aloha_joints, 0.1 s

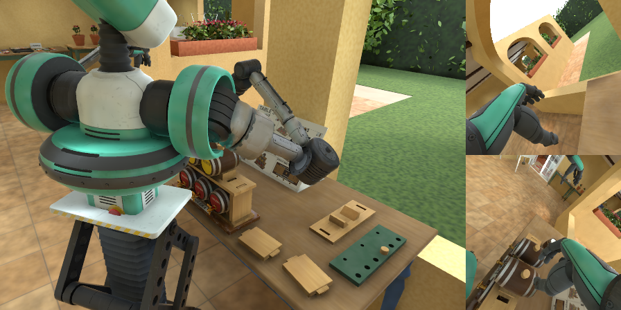R joints 39 49 -24 133 74 -87 4, 369 -115 359, 2 1 -100, 55 83 2, 36, tips 15 21 124, 24 72 126, 6 72 125, -10 40 66, -22 39 60. L joints 57 57 -32 106 36 -73 34, 600 325 461, 42 14 -90, -90 -5 -43, 81, tips 15 1 125, 21 -95 126, 4 -95 126, -13 -95 122, -27 -95 107. Torso joints 348. Base. Camera -540 -440 712, 86 27 -44, 31 -95 2
[0.991, 0.987, -0.558, 1.851, 0.629, -1.266, 0.585, 0.84, 0.015, 0.001, 0.125, 0.021, -0.095, 0.126, 0.004, -0.095, 0.126, -0.013, -0.095, 0.122, -0.027, -0.095, 0.107, 0.689, 0.855, -0.427, 2.322, 1.298, -1.524, 0.062, 0.37, 0.015, 0.021, 0.124, 0.024, 0.072, 0.126, 0.006, 0.072, 0.125, -0.010, 0.040, 0.066, -0.022, 0.039, 0.060, 0.348, 0.000, 0.000, 0.000]

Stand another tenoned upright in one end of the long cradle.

[0.985, 0.995, -0.553, 1.848, 0.636, -1.257, 0.582, 0.84, 0.015, 0.001, 0.125, 0.021, -0.095, 0.126, 0.004, -0.095, 0.126, -0.013, -0.096, 0.122, -0.027, -0.095, 0.108, 0.700, 0.845, -0.440, 2.321, 1.289, -1.530, 0.070, 0.38, 0.015, 0.021, 0.124, 0.024, 0.072, 0.126, 0.006, 0.072, 0.125, -0.010, 0.040, 0.066, -0.021, 0.039, 0.059, 0.348, 0.001, 0.017, -0.053]
